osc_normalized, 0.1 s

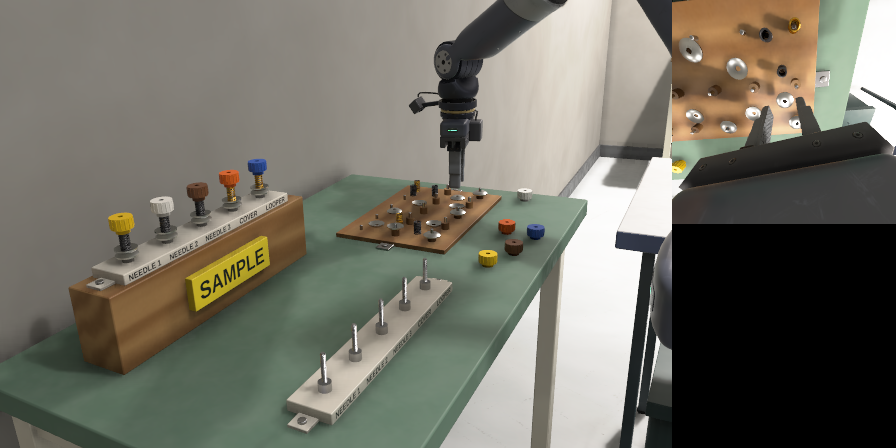R 554 -210 49, 0 0 -100, 21 -98 0, 35. Base. Camera 123 930 410, 50 -80 -35, -86 -51 -5

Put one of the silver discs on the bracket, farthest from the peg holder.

[0.003, -0.001, -0.002, 0.000, 0.000, 0.000, 0.36, 0.000, 0.000, 0.000]
